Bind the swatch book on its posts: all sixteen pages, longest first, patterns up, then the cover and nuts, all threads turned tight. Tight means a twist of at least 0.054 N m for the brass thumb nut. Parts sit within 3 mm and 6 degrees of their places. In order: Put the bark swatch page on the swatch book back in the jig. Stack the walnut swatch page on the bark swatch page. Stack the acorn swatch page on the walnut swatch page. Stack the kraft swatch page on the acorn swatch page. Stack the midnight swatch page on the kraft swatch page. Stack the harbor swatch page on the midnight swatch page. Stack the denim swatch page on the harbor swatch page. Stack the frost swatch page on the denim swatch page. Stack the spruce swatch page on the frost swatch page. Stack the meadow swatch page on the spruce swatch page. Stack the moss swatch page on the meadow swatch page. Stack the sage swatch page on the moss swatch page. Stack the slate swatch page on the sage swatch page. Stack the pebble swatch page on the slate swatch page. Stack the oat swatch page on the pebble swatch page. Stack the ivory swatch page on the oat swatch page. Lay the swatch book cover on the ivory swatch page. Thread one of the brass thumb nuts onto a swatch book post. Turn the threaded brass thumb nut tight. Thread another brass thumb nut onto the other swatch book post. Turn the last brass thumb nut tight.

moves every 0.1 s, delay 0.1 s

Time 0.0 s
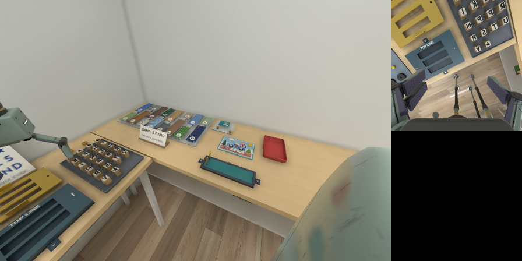C535 R402567304500600500580500560120e412542222 E463535

hold
R500497500
R500491500e500491500
R500482500e500482500
R500475500e500476500
R500473500e501475501
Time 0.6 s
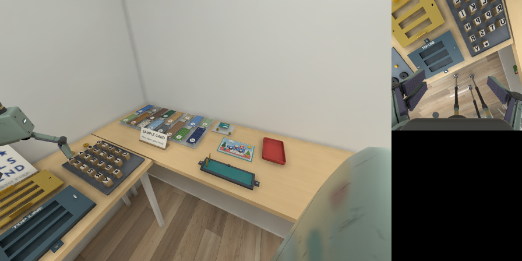C535 R401566304500600500580500560120e412542222 E463535

R500476500e501477501
R500479500e500480500
R500481500e499481500
R500484500e499481499
R500491500e499487498
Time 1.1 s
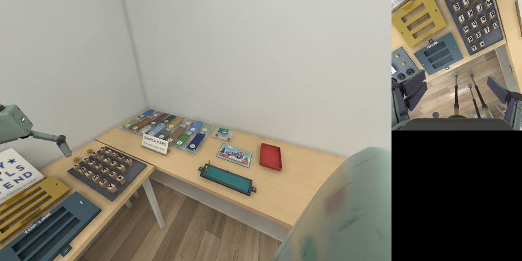C535 R402566304500600500580500560120e412542222 E463535

hold
hold
hold
hold
hold
R500500502
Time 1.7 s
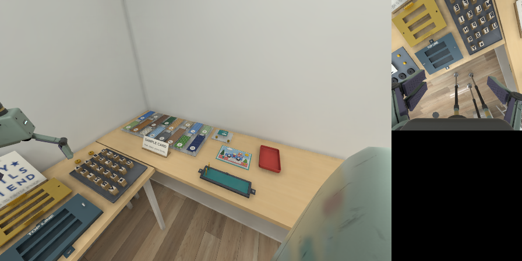C535 R401567304500600500580500560120e412542222 E463535

R501500506502500500500
R503499513504500499500
R504497520507500499500e499499506
R506495528510500498500e499498508
R508493536512499498500e498499511
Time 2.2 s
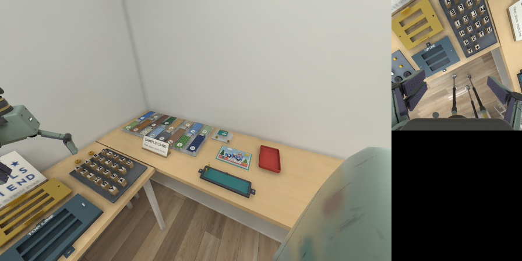C535 R403566310501600507580495559120e411542225 E463535

R511491544515499497500e497500514
R513488551517499496500e497500516
R517483557520499494500e497500518
R520477561522499493500e497501520
R524471566524498491500e498500522
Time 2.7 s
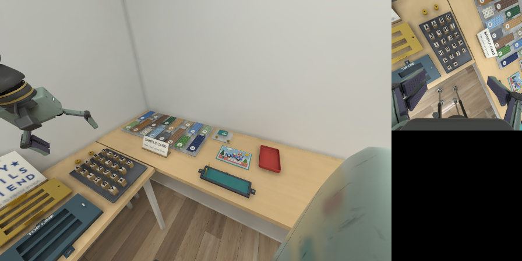C535 R410560336508593535578472556120e410542234 E463535

R526465567525498490500e498500525
R530457569527498488500e499500526
R533450568528498486500e500500526
R534442567529498483500e501500528
R536435563529498481500e502500530
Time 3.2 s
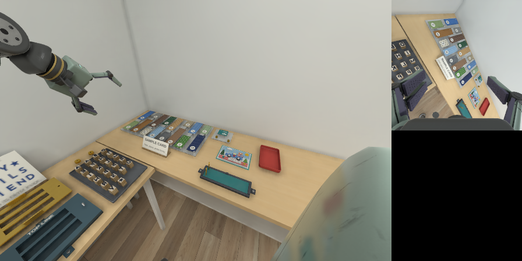C535 R425538371524565572566435537120e410541249 E463535

R535429557529498479500e503501530
R535423551530498477500e504501531
R531419544530498475500e506501531
R529416537530499472500e508501532
R523416528529500471500e509501532
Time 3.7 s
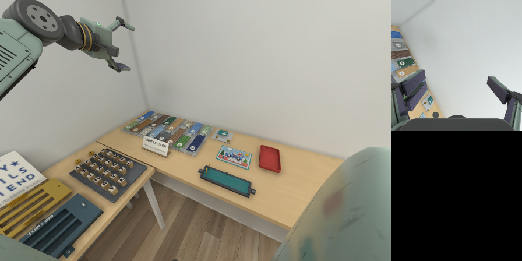C535 R442500398537511592533405498120e413540266 E463535

R518416521528500470500
R511421512527500469500
R506425506527501468500
R499433500525501468500
R493440495524501468500
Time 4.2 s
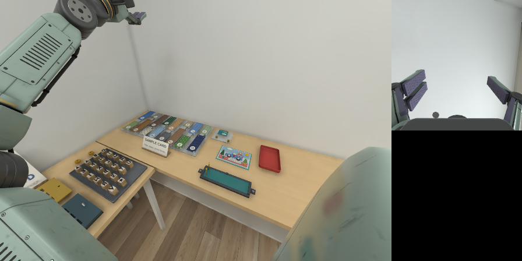C535 R449460406527450582481413454120e420540283 E463535

R489449491523501469500
R485458489523502469500e520501529
R483469488521502470500e520501527
R482478486519501471500e520500524
R481486486518501472500e520500522
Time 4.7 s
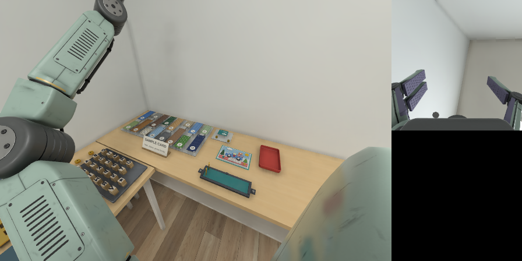C535 R442437401492417556443458430120e430540296 E463535

R481493487517500474500e521500521
R482499487515500475500e520500519
R484504488514500477500e519500517
R487508489513500479500e518499515
R489511491511499481500e517499513
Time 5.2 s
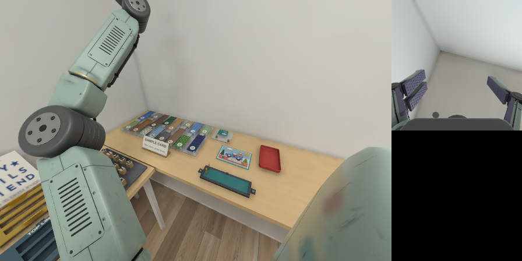C535 R433435394455417533434507425120e440540305 E463535

R491512492509499483500e515500511
R493511492508499486500e514500510
R495511493507499488500e512500508
R497509495505499490500e510499506
R498507497504499493500e508499505
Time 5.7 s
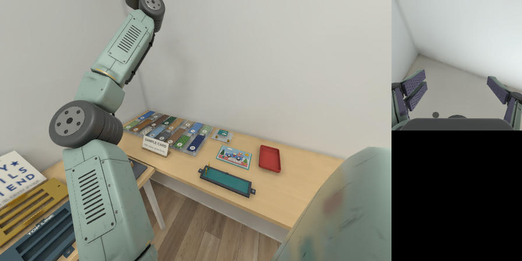C535 R430441390434428521440534428120e446539310 E463535

R498505498503499495500e506500503
R499503499
R500501499
hold
hold
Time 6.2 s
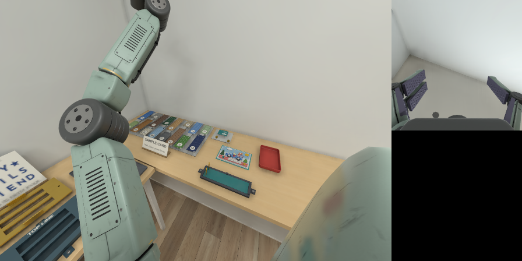C535 R429443389430431517443540428120e447540311 E463535

hold
hold
R502499499501501500500
R505496497502502499500
R509493493504504498500
R512490489507505497500e507501505
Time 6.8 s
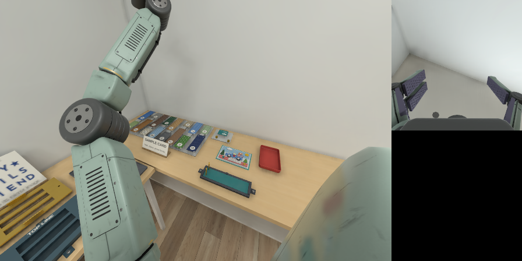C535 R431441387429432518441544432120e448539311 E463535

R515488485509507496500e509502507
R516487482511509494500e512501507
R516485477513510493500e513500507
R515484473515511492500e515500508
R511486470517511490500e516501509
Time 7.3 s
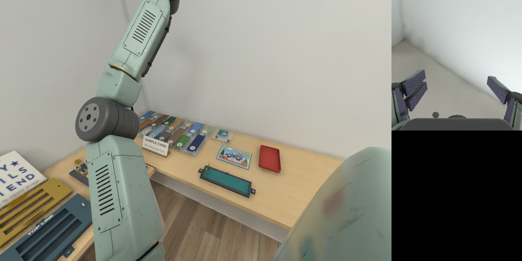C535 R439434377425436516438562452120e454539314 E463535

R506488466518512488500e518501509
R501489463519513486500e519501509
R494494463520512485500e520502509
R486501463520511482500e522502509
R479509465521512479500e523503509
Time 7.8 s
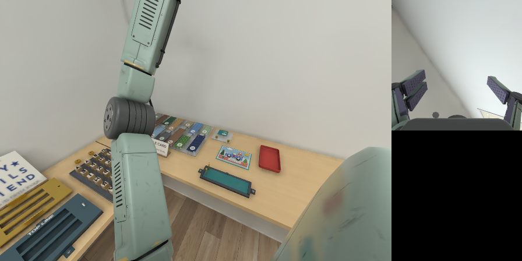C535 R437430359413452515451587491120e464540319 E463535

R472516468521511477500e524503508
R466526473520510476500e524504509
R460538480519509473500e527505509
R458548488517508471500e526505508
R459559496515507469500e527504507
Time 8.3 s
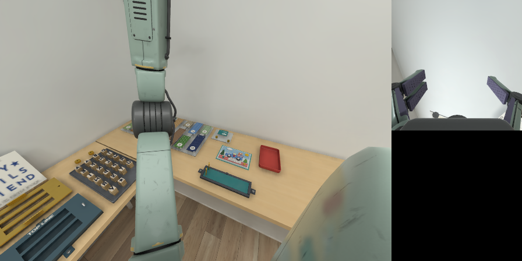C535 R420446346403488522495595529120e476543324 E463535

R461569504512506468500e527505506
R467577512509504468500e527506505
R474584518507503467500e527506504
R483588521504502468500e525507504
R491592523501501468500e525508503
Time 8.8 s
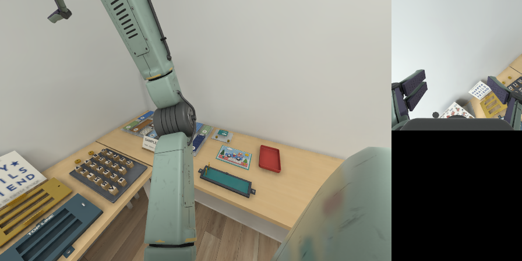C535 R404486352413537532548577542120e490547327 E463535

R499596525499501469500e527508502
R508591524497500471500e527507500
R516590521494500473500e525507500
R521583518493499476500e522507500
R526580515492499477500e520508500
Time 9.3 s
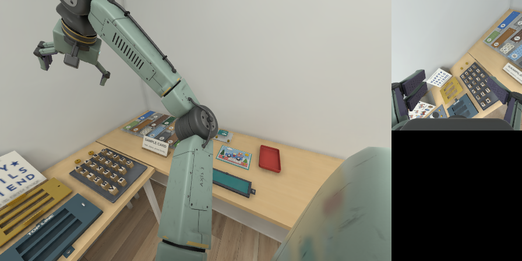C535 R408534364442576529580546539120e504552327 E463535

R528570511491499480500e518506499
R529563508491500482500e517505498
R527553505491500485500e514504498
R525547503492500487500e513505498
R521536501493500491500e510505499
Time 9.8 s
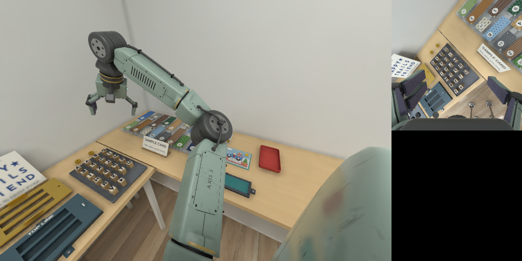C535 R422566368468593515591526534120e513555327 E463535

R517528500494500493500e507503499
R512519500496500495500e505501499
R507511500498499497500e503500499
hold
hold
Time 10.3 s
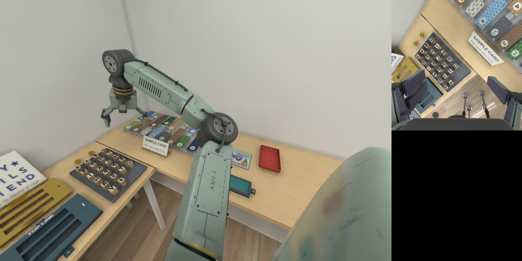C535 R428574368475596509592521533120e515556326 E463535

hold
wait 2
B502502495
B507506486
B512511476
B518516466
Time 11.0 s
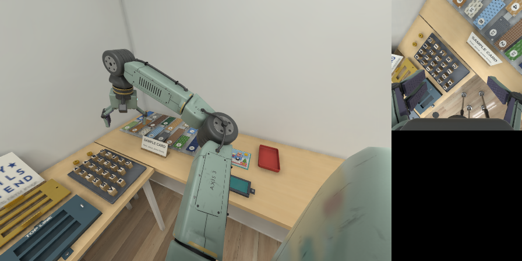C535 R428574368475596509592521533120e515556327 E463535

B522520457
B527524447
B530526440
B534528434
B538531427
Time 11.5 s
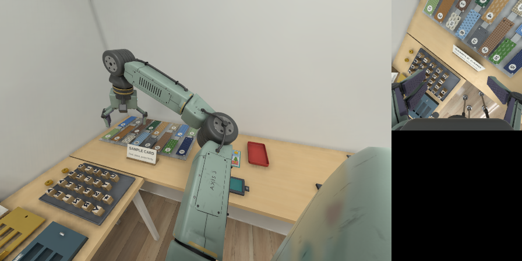C535 R428574368475596509592521533120e516556327 E463535

B540533424
B541534421
B543535418
B542534419
R500501500 B542534420
